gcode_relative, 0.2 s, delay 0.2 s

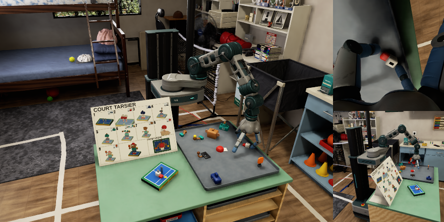R 542 273 25, 0 0 -100, 91 42 0, 52, tips 0 -35 157, 124 0 138, 0 36 158, -124 0 138. Base. Camera 1481 -499 839, -84 27 -47, 31 95 0

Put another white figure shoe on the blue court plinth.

G91 G1 X0.0 Y0.0 Z0.0 A0.0 B0.0 C0.0 S35.9
M100 (thumb) 0.0 4.7 0.0
M100 (middle) 0.0 -4.3 0.0
